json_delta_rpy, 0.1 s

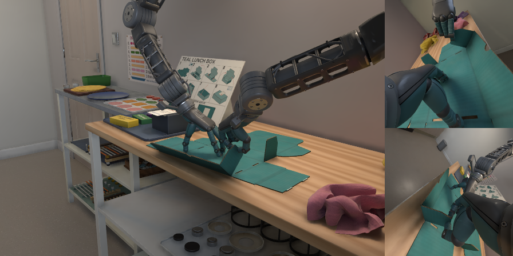R -69 -84 927, 38 -1 -93, 4 100 0, 2, tips 19 33 106, 20 55 108, 7 45 63, -10 42 56. L -34 97 875, 5 0 -100, -40 92 -2, 96, tips 17 11 122, 21 -106 124, 4 -107 125, -13 -107 122. Base. Camera -777 -700 1250, 64 72 -27, 75 -66 0

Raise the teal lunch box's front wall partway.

{"right": {"grip": 0.08, "thumb": {"thumb_x": -0.6, "thumb_y": 1.4, "thumb_z": 0.0}, "middle": {"middle_x": 0.0, "middle_y": 0.3, "middle_z": 1.0}}}
